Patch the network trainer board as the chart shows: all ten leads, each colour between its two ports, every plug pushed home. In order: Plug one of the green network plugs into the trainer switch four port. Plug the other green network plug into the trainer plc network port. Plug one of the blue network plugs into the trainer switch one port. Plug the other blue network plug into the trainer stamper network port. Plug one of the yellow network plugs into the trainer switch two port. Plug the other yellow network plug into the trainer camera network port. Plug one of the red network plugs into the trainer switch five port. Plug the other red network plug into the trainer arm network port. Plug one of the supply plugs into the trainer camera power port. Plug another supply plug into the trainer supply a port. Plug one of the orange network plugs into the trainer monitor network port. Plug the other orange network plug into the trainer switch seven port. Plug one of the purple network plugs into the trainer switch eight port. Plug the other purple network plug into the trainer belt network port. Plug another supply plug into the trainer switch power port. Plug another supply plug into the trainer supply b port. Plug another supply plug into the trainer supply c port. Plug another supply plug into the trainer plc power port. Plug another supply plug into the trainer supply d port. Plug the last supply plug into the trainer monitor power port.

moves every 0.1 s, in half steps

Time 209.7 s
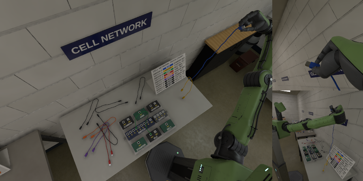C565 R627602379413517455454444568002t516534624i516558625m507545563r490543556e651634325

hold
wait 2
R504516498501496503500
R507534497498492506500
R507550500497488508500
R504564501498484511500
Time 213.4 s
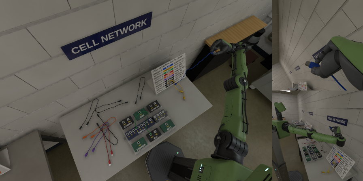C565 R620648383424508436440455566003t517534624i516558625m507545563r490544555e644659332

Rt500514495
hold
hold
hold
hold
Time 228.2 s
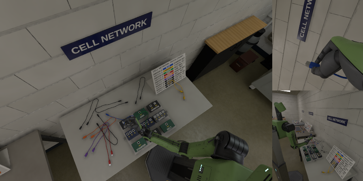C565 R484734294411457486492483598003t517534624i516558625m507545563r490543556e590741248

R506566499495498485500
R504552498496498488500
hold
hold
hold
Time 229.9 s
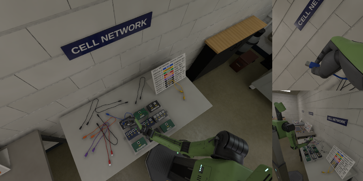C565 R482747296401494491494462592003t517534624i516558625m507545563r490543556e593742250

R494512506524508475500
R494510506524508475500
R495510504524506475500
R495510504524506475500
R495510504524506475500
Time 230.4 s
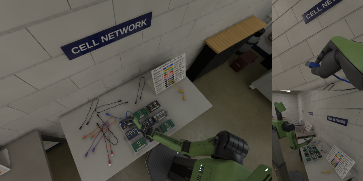C565 R481751298402519498488444582003t517534624i516558625m507545563r490543556e594742250

R495508504526504474500
R495510504526504474500
R495510504524504475500
R496508502524502475500
R496508502524502475500t500513496
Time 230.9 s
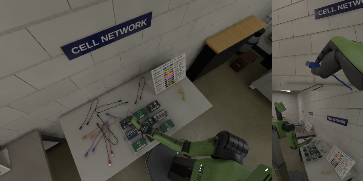C565 R480755300409541509475430567003t517534624i516558625m507545563r490543556e595742249

R496510502525502476500
R496508502525500476500
R498508503525500473500
R498508503525498473500
R499508502523498477500
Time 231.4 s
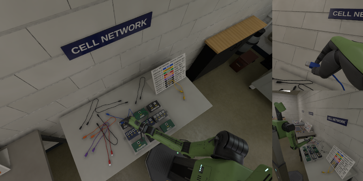C565 R479758301421558521457425549003t516534624i516558625m507545563r490543556e594742249

R499504502514498485500
R500502500
hold
hold
B499500500
B490500500
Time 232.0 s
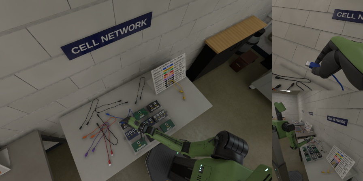C565 R480758301424561523453425546003t516534624i516558625m507545563r490543556e594742249

B477500500
B466500499
B465500499
B475500499
R496502502500500500500 B491500503
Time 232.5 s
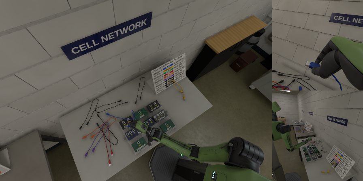C565 R494757293424560523454424546003t516534624i516558625m507545563r490543556e607742242

B500500516
B502500534
R494502498 B500500546
B500500546
B500500533
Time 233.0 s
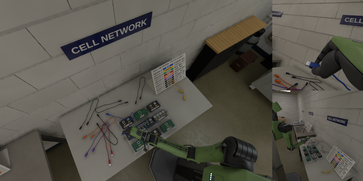C565 R482758278422561514448424540003t516534624i516558625m507545563r490543556e602742240

B500500514
R498504509
hold
hold
R501498496
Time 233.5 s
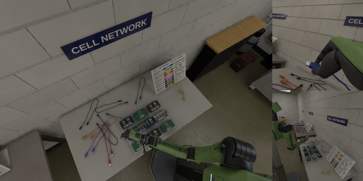C565 R481759275421561512447425539003t516534624i516558625m507545563r490543556e601742240

hold
hold
hold
hold
hold
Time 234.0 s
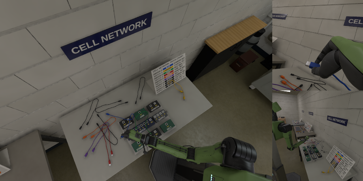C565 R481759275421561512447424539003t516534624i516558625m507545563r490543556e601742240

hold
hold
hold
hold
hold
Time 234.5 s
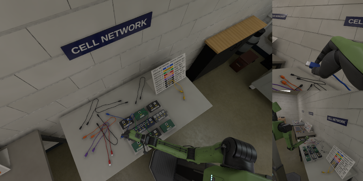C565 R481758275421561512448424539003t516534624i516558625m507545563r490543556e601742240

hold
hold
R501512499512498489500
R503522497523496480500
R503524497528496477500
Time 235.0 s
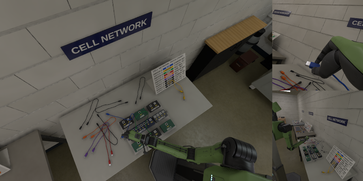C565 R481761275426565516442425532003t516534624i516558625m507545563r490543556e601742240

R504520498528494477500
R504516498527494479500
R503512500529492480500
R501510501530492478500
R501510501527492479500t502513496
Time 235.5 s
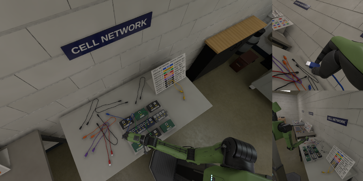C565 R482766275439573531426434508003t516534624i516558625m507545563r490543556e600742239

R503510503527490479500
R503510503529490480500
R503508503529490480500
R504508504529488480500
R504508504529488480500
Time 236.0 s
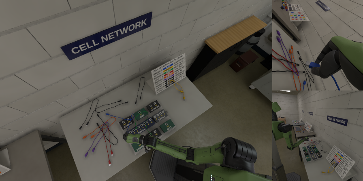C565 R484768277449573545415450485003t517534624i516558625m507545563r490543556e599742239

R504510504529488480500
R507510504527486481500
R509510505526486480500
R509512505526486480500
R507510507527484481500
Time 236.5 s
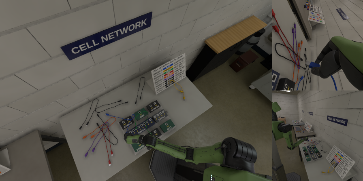C565 R486771279456569558411473463003t517534624i516558625m507545563r490543556e598741240

R507512507527484481500
R506514508526484480500
R503528508523486483500
R499546510520488486500
R496554510514492491500
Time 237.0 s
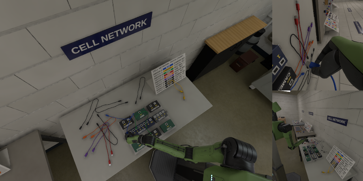C565 R487778281458561567415498448003t517534624i516558625m507545563r490543556e596741242

R498556509507496495500
R499552504503500497500
R499546501501500499500
R499538501
R500532500
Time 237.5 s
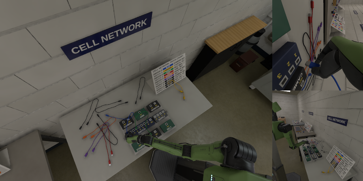C565 R487791283458560569416503446003t517534624i516558625m507545563r490543556e594741245

R500524500
R501518499
R501510499
hold
hold
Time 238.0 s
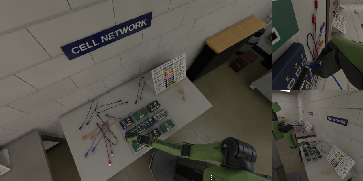C565 R487795283458560569416503446003t517534624i516558625m507545563r490543556e593740246

hold
hold
R499504499504498498500
R497508497505496497500
R497508497
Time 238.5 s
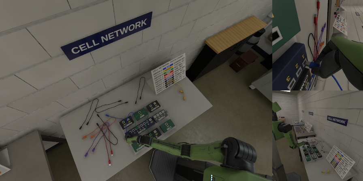C565 R486796282458559569417505445003t517534624i516558625m507545563r490543556e592740246

R499508499
R500506500
R501506501
hold
hold
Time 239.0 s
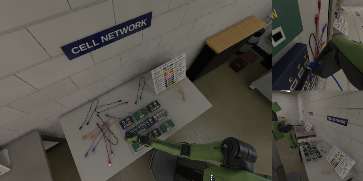C565 R486797283458558569417505445003t517534624i516558625m507545563r490543556e591740246

hold
R501502499
R503502497
R504502496
R504502496t500513496
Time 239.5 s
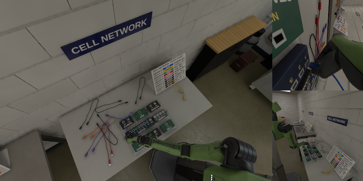C565 R487798282458559569417505445003t516534624i516558625m507545563r490543556e592740246

hold
R501502499t501515495i503484494
Rt501513496i503485495
Rt501515495i503484494
Rt502518494i503481492
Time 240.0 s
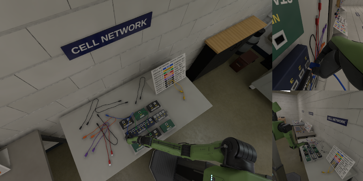C565 R487798282458559569417505445003t516534624i516558626m507545563r490543556e592740245

R501504501t502524490i504474488
R506510502t503528488i505471485
R507516504t504531486i506469483
R509520505t504532485i506467482
R509520505500500497500
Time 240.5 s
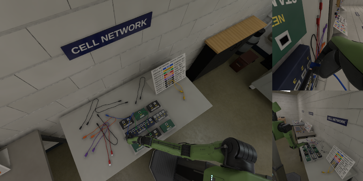C565 R487799282457558570416504445002t516535624i516558625m507545563r490543556e592740246

R510522506i507467482
R512524508
R513526509
R513528509
R512530508
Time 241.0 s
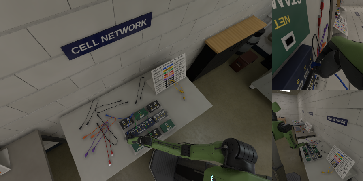C565 R488801282457558570416504445001t514537623i515560626m507545563r490543556e592740246

hold
hold
hold
R510520506
R509518505
R504508504
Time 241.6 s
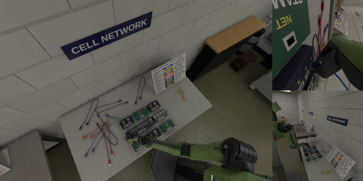C565 R488801282458558570416504445001t514537623i515560626m507545563r490543556e592740246

R501500501
R501498501
hold
R504504501t504531485
R506508502
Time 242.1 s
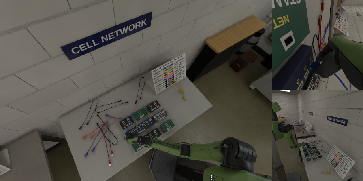C565 R488801282458559569417505445001t514536623i516560626m507545563r490543556e592740246

R504506501
R503502503t503522491i505475489
Rt501507498i501492498
Rt500499500i500501500
Rt500498500i500502500
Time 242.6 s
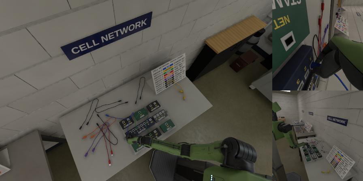C565 R488801282458559569417505445004t514535624i515562626m507545563r490543556e592740246

Rt501497500i500503500
Rt501496500
R499498501t500497500i500501499
hold
hold
hold
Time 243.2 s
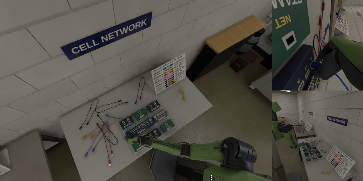C565 R488801282458559569417506445009t514531623i515565625m507545563r490543556e592740246

Rt500499500m500500502r500499502
Rm500498504r500499505
Ri500499500m500499504r500498506
Rt501499501m500499507r500498506
R499500499r500499505
Rm499501504
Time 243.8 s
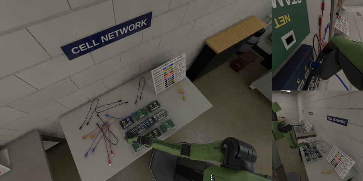C565 R488801282458559569417506445009t515530624i515564625m507543571r490540564e592740246

Rm499500502
Rm500500502r500500501
R501496499m500500502
R506488490
R510478482499498501500
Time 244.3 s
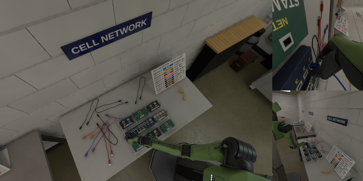C565 R489799280458559569417505445009t515530624i515564625m506543574r490540566e593740245

R510462477497500503500m500500501
R509446478496500502500
R508430485495502503500
R511422496490506505500t500495500i500505500
R522420517486512507500
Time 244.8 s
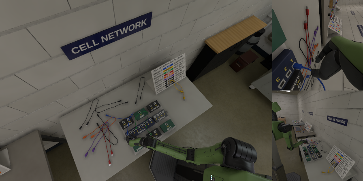C565 R492782277458562566415499447013t515527624i515567625m506543574r490540566e600742238

R531426541484518509500
R536440559479522511500
R537454570478526513500
R536460574478526513500
R536460574479526511500
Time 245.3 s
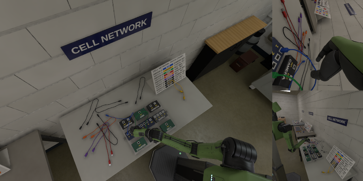C565 R501768293465570562407481469017t515525624i515569625m506543574r490540566e608744248

R539458574479526511500
R540458573478526513500
R538458571478526513500
R538458571479526511500
R538458571479526511500
